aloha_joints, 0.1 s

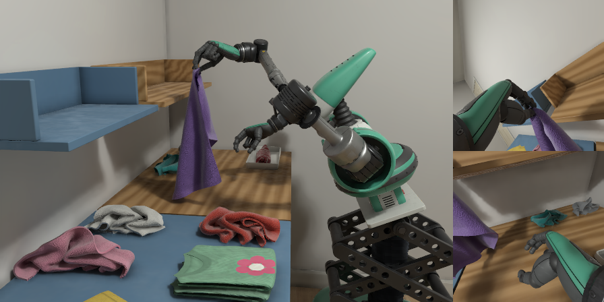R joints 126 55 -80 143 55 -82 137, 511 -42 145, 37 62 -69, 86 -51 0, 45, tips 15 17 124, 24 77 125, 6 77 125, -10 40 66, -21 39 59. L joints 156 24 -86 86 39 -104 69, 640 137 452, 64 40 -66, -56 -35 -75, 0, tips 13 -40 125, 25 -51 126, 6 -54 126, -10 -43 56, -22 -42 51. Torso joints 57. Base. Camera 339 1505 511, 15 -96 -23, -99 -15 0
[2.730, 0.417, -1.508, 1.508, 0.674, -1.815, 1.209, 0.00, 0.013, -0.040, 0.125, 0.025, -0.051, 0.126, 0.006, -0.054, 0.126, -0.010, -0.043, 0.056, -0.022, -0.042, 0.051, 2.205, 0.963, -1.404, 2.491, 0.955, -1.426, 2.396, 0.47, 0.015, 0.017, 0.124, 0.024, 0.077, 0.125, 0.006, 0.077, 0.125, -0.010, 0.040, 0.066, -0.021, 0.039, 0.059, 0.057, 0.000, 0.000, 0.000]

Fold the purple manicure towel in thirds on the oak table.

[2.740, 0.307, -1.558, 1.390, 0.623, -1.915, 1.230, 0.00, 0.019, -0.077, 0.106, 0.019, -0.033, 0.117, 0.004, -0.035, 0.116, -0.010, -0.044, 0.056, -0.021, -0.042, 0.051, 2.208, 0.838, -1.422, 2.475, 0.927, -1.542, 2.503, 0.47, 0.015, 0.017, 0.124, 0.024, 0.077, 0.125, 0.006, 0.077, 0.125, -0.010, 0.041, 0.066, -0.021, 0.039, 0.059, 0.057, 0.000, 0.000, 0.000]
